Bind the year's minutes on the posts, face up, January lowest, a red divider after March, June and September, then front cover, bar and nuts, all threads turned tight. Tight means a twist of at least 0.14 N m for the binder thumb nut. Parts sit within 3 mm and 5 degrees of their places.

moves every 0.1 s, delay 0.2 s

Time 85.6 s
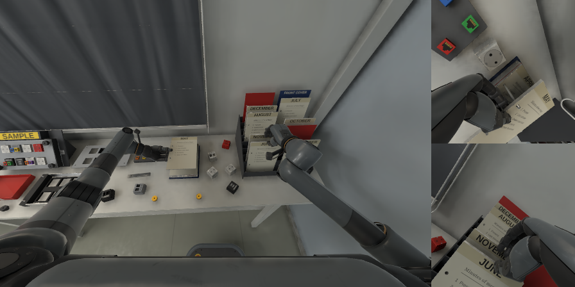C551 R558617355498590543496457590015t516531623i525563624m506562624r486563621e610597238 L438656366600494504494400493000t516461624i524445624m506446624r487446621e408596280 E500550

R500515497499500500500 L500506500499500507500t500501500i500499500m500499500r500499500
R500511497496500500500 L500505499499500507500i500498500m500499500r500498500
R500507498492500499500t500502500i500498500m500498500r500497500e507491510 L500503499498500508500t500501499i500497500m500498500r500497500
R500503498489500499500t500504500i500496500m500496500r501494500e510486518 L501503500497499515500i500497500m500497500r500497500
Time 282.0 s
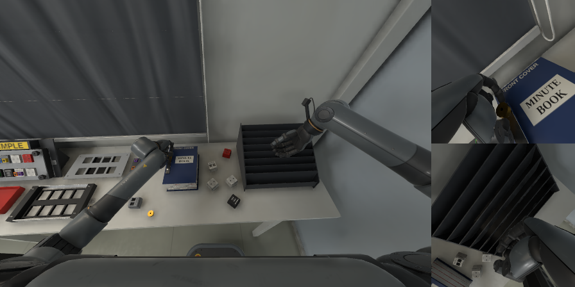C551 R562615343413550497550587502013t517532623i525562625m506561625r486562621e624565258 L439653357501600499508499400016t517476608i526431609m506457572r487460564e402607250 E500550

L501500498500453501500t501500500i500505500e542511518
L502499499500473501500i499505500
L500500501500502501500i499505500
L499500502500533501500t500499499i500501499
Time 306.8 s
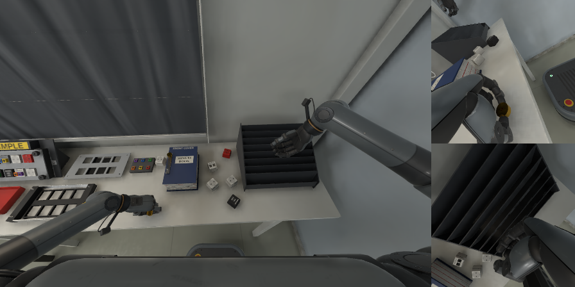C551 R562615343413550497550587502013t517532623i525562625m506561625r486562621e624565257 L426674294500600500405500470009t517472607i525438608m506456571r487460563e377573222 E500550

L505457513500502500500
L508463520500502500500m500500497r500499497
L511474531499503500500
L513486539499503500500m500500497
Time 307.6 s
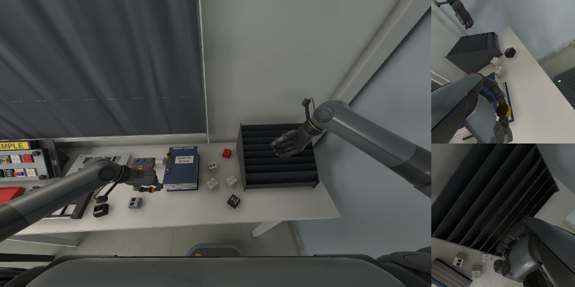C551 R562615343413550497550587502013t517532623i525562625m506561625r486562621e623565258 L433649313499600500403499476009t517472608i525438609m506456564r487459557e374569235 E500550

L515494541501504500500
L512496531
L507499518501501500500
L502501508
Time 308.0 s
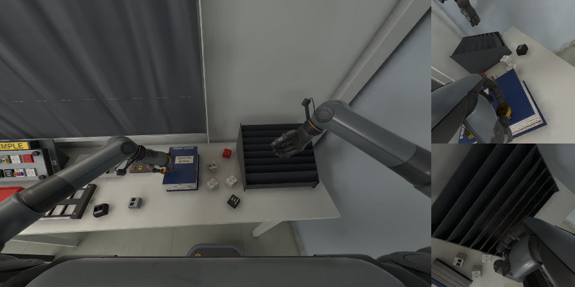C551 R562615343413550497550587502013t517532623i525562625m506561625r486562621e623565257 L440648333500600499402500482009t517472608i525438609m506456564r487458557e381581253 E500550

L500501502
hold
hold
hold
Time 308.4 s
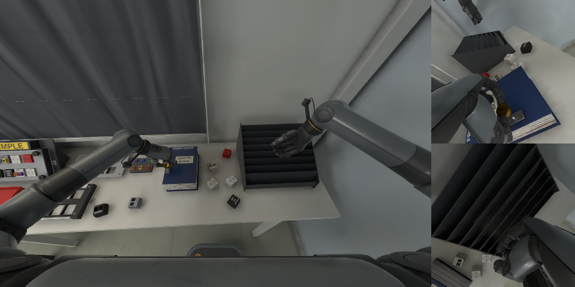C551 R562615343413550497550587502013t517532623i525562625m506561625r486562621e623565257 L442648338500600500402500483009t517472608i525438609m506456564r487458557e384583258 E500550

hold
Le502504499
Le506513496
L500500500e511521494
Le512521493
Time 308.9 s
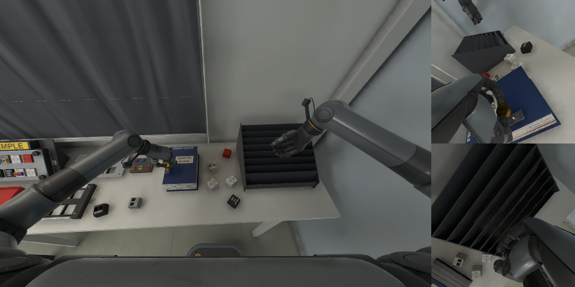C551 R562615343413550497550587502013t517532623i525562625m506561625r486562621e623565257 L442648338500600500402500483009t517472608i525438609m506456564r487458557e384584257 E500550

hold
hold
hold
hold
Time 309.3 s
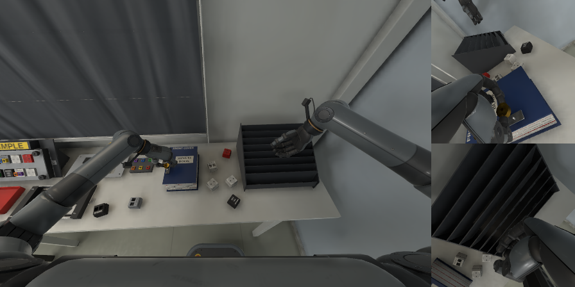C551 R562615343413550497550587502013t517532623i525562625m506561625r486562621e623565257 L442648338500600500402500483009t517472608i525438609m506456564r487458557e388591255 E500550

L499501500
L499503500499500500500
L499505500
L499505500
L498505500499500500500
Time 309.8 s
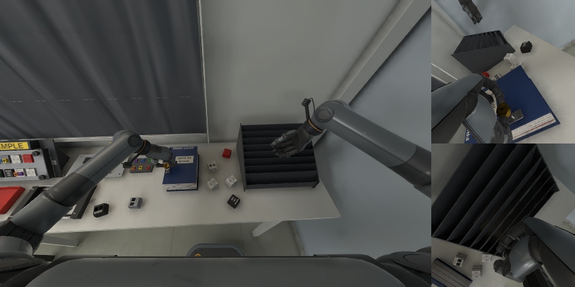C551 R562615343413550497550587502013t517532623i525562625m506561625r486562621e623565258 L442649338500600499402500483009t517472608i525438609m506456564r487458557e388591255 E500550

L499505500
L499504500
L499504500
L500504500
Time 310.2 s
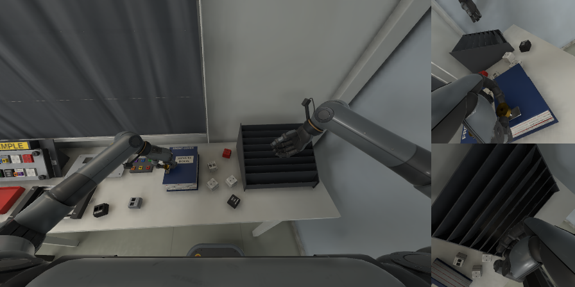C551 R562615343413550497550587502013t517532623i525562625m506561625r486562621e623565257 L441651338500600498402500483009t517472608i525438609m506456564r487458557e388592255 E500550

L500503500
L500502500
L500502500
hold
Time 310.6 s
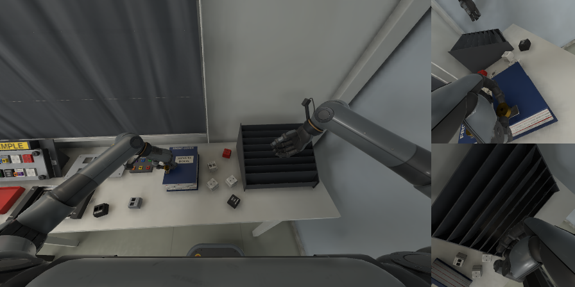C551 R562615343413550497550587502013t517532623i525562625m506561625r486562621e623565257 L441653338500600498402500483009t517472608i525438609m506456564r487458557e389592255 E500550

hold
L501501500500512500500
L502501499501525499500
L502502499501530499500
L502502499500528500500t501495498i499506497m500499499r500499500
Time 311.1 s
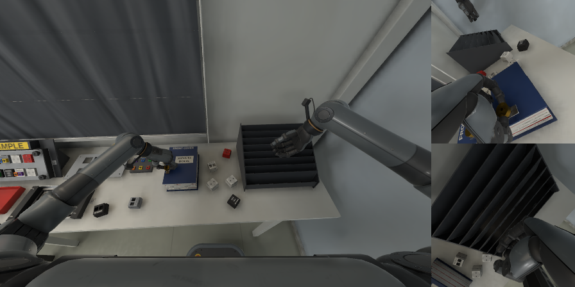C551 R562615343413550497550587502013t517532623i525562625m506561625r486562621e623565258 L441653338500600499401499489009t517472607i525438609m506456564r487458557e389592257 E500550

L501501499500519500500t501498499i500502499m500499500r500499500
L501501499500507500500t500501500i500499500m500501500r500501500
L499501500500480500500t500502500i500499500m500501501r500501500
L498501500499455500500t499503500i500499500
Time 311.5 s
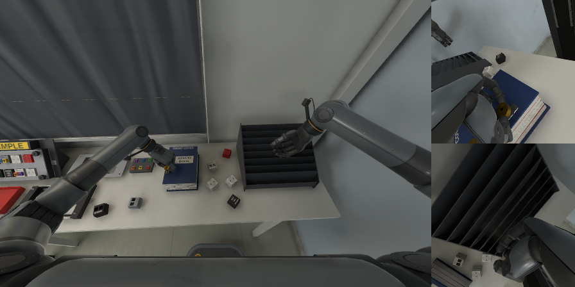C551 R562615343413550497550587502013t517532623i525562625m506561625r486562621e623565257 L442653338500600500404500527009t517472607i525438609m506455564r486457557e392591266 E500550

L497501499500443500500t500503500i500498500e488508449
L497500499500440500500t500504501i500496500
L497499499500441500500t500503500e504516451
L498498500501442500500t501500500i500497500m500500504r500501504e519528454
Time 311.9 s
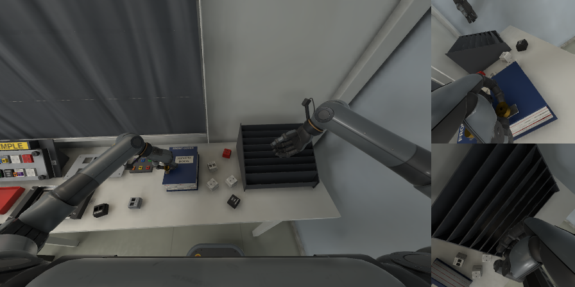C551 R562615343413550497550587502013t517532623i525562625m506561625r486562621e624565257 L441654338500600499403499476013t517475607i526436609m506456564r487458557e389593253 E500550

L499498500501443500500t500499500m500500506r500501505
L498498499501443500500m500500506r500500506e551542466
L498499498502442500500t500499500m500500506r500501506
L499499498501441500500
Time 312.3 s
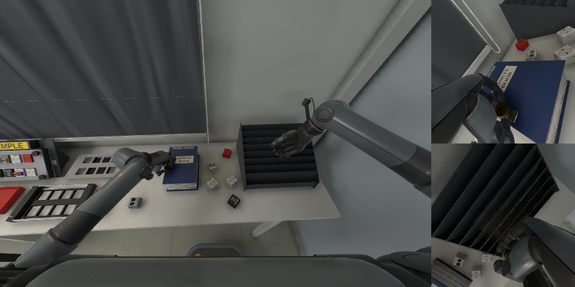C551 R562615343413550497550587502013t517532623i525562625m506561625r486562621e624565258 L440653338500600498454498411017t517477608i526432609m506456568r487459560e396604235 E500550

L499499498501440501500m500500503
L500499498500440501500t500498500i500502500r500500501e557518515
L502500497500440501500t500495500i499505500e534509529
L501499498500442501500e528505537
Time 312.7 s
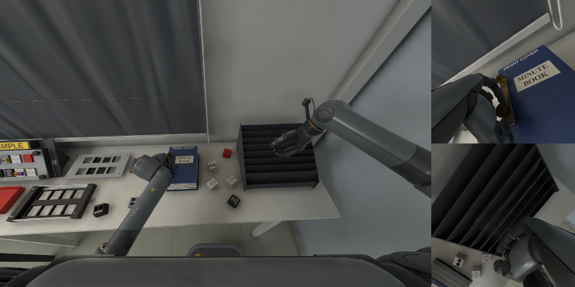C551 R562615343413550497550587502013t517532623i525562625m506561625r486562621e623565258 L440653337501600500537499407016t517476608i526431609m506456574r487460566e423619229 E500550

L500498499501458501500t500501500i499505500
L500498501501480501500i500505500
L498500501500512501500i500505500
L498500502500540500500t501498499i500501499e459494477
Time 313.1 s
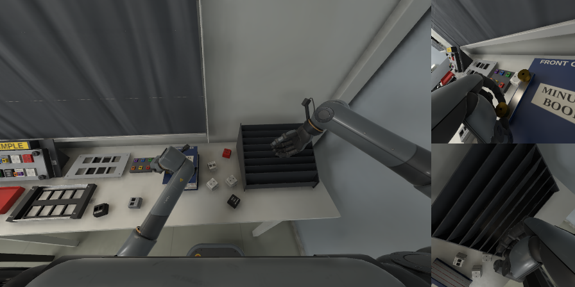C551 R562615343413550497550587502013t517532623i525562625m506561625r486562621e623565257 L440653336501600500591500459011t516474608i525437609m506456575r487460566e437622240 E500550

L498499501500555500500t501494498i500503497m500500498r500500498
L499499501501559500500t501491497i500505496m500500497r500500497
L499499503501559499500m500500497r500500497e437474484
L500499503501559499500i500506497m500500497r500500497
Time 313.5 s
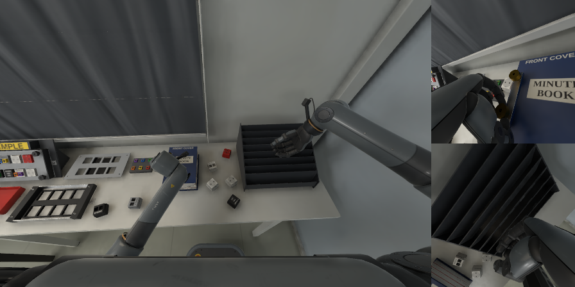C551 R562615343413550497550587502013t517532623i525562625m506561625r486562621e623565258 L440653337500600499565500424011t518475608i525439609m506456574r487460566e424620234 E500550

L501499503501559499500t500494498m500500497r500500497
L501499503501557499500m500500497r500500497
L502498502500554499500m500500497r500500497
L502499502500552499500e464451540
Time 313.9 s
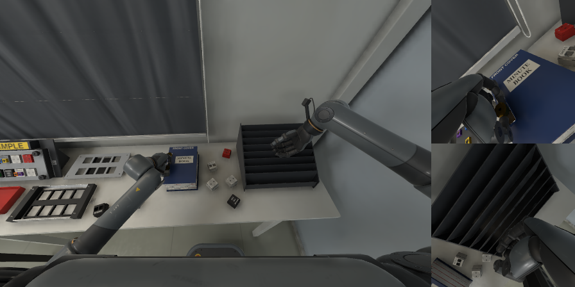C551 R562615343413550497550587502013t517532623i525562625m506561625r486562621e623565258 L440654337499600500482499402009t517472607i525438608m506456570r487460562e398606232 E500550

L502499502500552499500m500500497r500499498
L502499501500552499500e496480542
L502499501499554499500
L503499500499557499500m500499498r500499499
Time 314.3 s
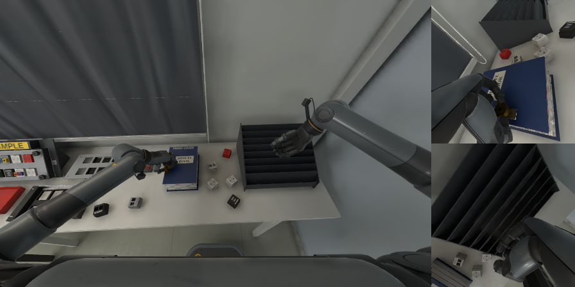C551 R562615343413550497550587502013t517532623i525562625m506561625r486562621e624565258 L441654338499600500418499443009t517472607i525438608m506456567r487460559e383586248 E500550

L504499500500552499500t500497499i499505498m500499499
L503499500499533499500t500499500i500501500m500500501
L502499501499507499500t500501500i500499500r500501501
L500499501500475500500t500502500i500499500
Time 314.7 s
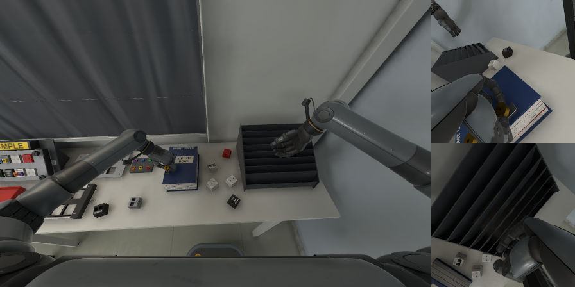C551 R562615343413550497550587502013t517532623i525562625m506561625r486562621e624565257 L442654338499600500402499518009t517472608i525438608m506455564r487458557e388585266 E500550

L498500501500452500500i500498499
L497499500500444500500t500503500i500497500
L498499499500444500500t500503500i500497500e492510452
L498499499500445499500e505524452
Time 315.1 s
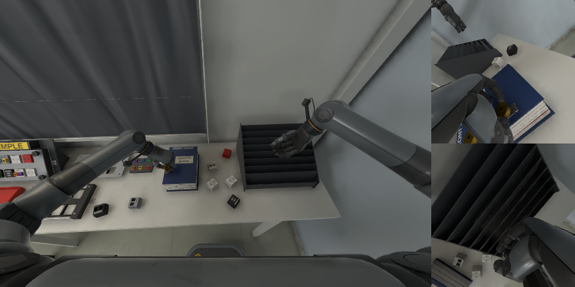C551 R562615343413550497550587502013t517532623i525562625m506561625r486562621e623565257 L441654338500600500400500492012t517474608i526436609m506456566r487459558e385585260 E500550

L498499499501446499500t500500499i500498500m500501504r500500504
L499499499501446500500t500499500m500500506r500501506e531542459
L499500499501446500500m500500506r500501506
L498500499501444500500i500499500m500500505r500500504
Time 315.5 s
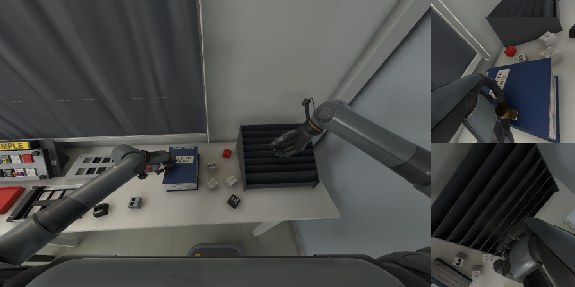C551 R562615343413550497550587502013t517532623i525562625m506561625r486562621e623565258 L440653338500600499437499422016t517477608i526433609m506456567r487459559e386593241 E500550

L498499498500442501500m500500503
L499500498500440501500r500500502
L500500498500440501500t500499500i500501500m500500501e563528512
L501500497500440501500i499505500r500500501e558520523
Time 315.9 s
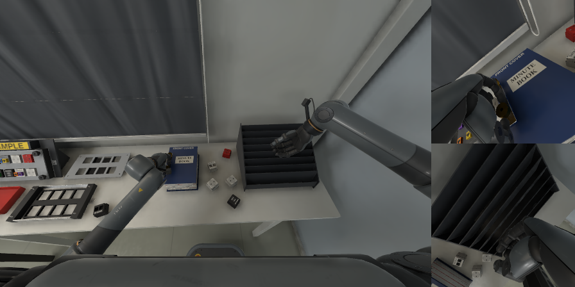C551 R562615343413550497550587502013t517532623i525562625m506561625r486562621e624565258 L440653337501600499514499401016t517476608i526431609m506457574r487460565e408612230 E500550

L502500497500441501500e545511534
L502500498500456501500i500505500
L501499500500478501500i500505500
L499500501499509501500i500505500
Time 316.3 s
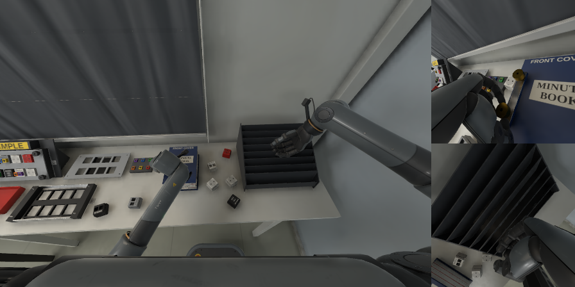C551 R562615343413550497550587502013t517532623i525562625m506561625r486562621e623565258 L440653336501600501585499447014t517476608i526435609m506457575r487460567e431621238 E500550

L498500502500539500500t501498499i500500499
L498500501500554500500t501495498i500502498m500500499r500500498
L499499501500558500500t501492497i500505497m500500497r500500497
L499499503501559500500t500492497i499507497r500500497
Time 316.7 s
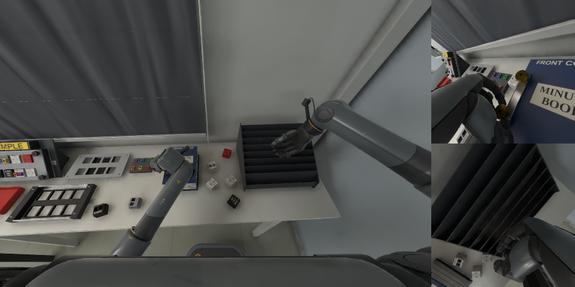C551 R562615343413550497550587502013t517532623i525562625m506561625r486562621e623565257 L440653336500600500581500441012t517476608i525439609m506457575r487460567e429621238 E500550

L500499503501560499500m500500497r500500497e437465494
L501499503501559499500t500494498m500500497r500500497
L501499503500557499500m500500497r500500497
L501499502500555499500m500500497r500500497
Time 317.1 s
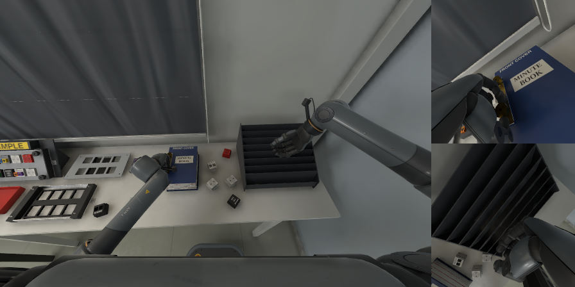C551 R562615343413550497550587502013t517532623i525562625m506561625r486562621e623565258 L440654337500600500506500400009t517473607i525438608m506457572r487460563e404610231 E500550

L502499502500552499500
L501499502500551499500m500500497r500499497e480462541
L501499501500551499500
L502499501500552499500m500500497
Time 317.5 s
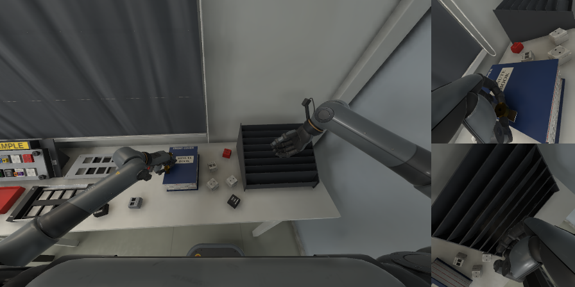C551 R562615343413550497550587502013t517532623i525562625m506561625r486562621e624565258 L441654338499600499431499427009t517473608i525438608m506456568r487460560e384589244 E500550

L503500501500555499500m500499498r500499499
L504499500500554499500t501496499i500505498
L503499500499538499500t500499499i500502499m500500501
L502499501499517500500t500501500i500499500r500501501
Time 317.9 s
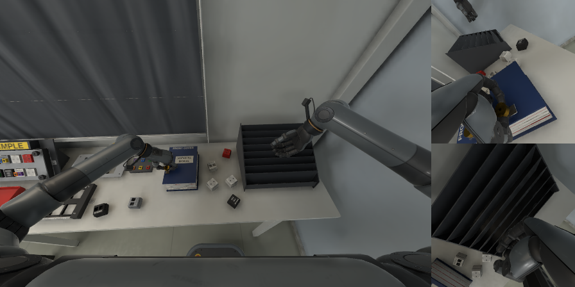C551 R562615343413550497550587502013t517532623i525562625m506561625r486562621e623565258 L441654338499600500400499496009t517472608i525438609m506456565r487459557e385584261 E500550

L502499500499506500500t500501500i500499500
Lt499502500i500498500
L501500500500500500500t499503500i500498500
Lt499504501i500497500
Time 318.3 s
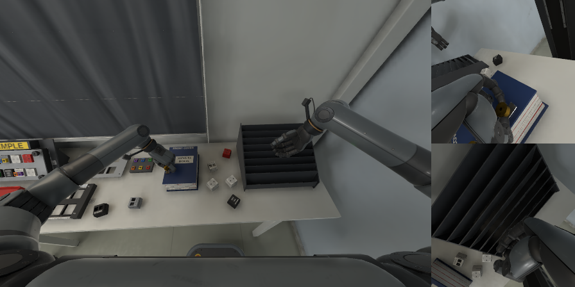C551 R562615343413550497550587502013t517532623i525562625m506561625r486562621e623565257 L442653338500600500405500531011t517474608i525436609m506456565r487459558e389584269 E500550

Lt500503500
L500499500500496500500t500500499i500497500m500501503r500500503
L499499501500476500500t501498499m500500506r500501505
L498499501500454501500m500500506r500501506
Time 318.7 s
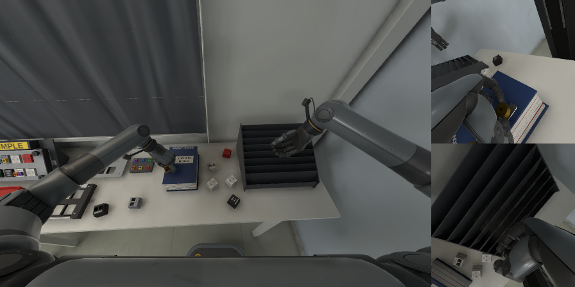C551 R562615343413550497550587502013t517532623i525562625m506561625r486562621e623565257 L442653338500600500405500531017t516478609i526434609m506456565r487459558e389585269 E500550

L496499499500446501500m500499505r500500505
L497499499501446499500m500500504e489506454
L498499499501447499500r500500502e500519453
L499499500501448499500
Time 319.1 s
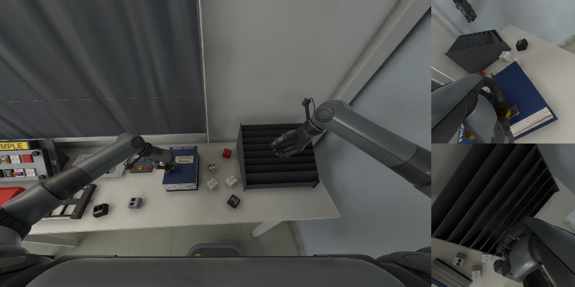C551 R562615343413550497550587502013t517532623i525562625m506561625r486562621e624565257 L441653338499600499403498476016t517476608i526431609m506456572r487460564e383583257 E500550

L499499500501447500500r500500501e524539459
L498500499500446500500
L498500498500444500500
L498500498501442501500
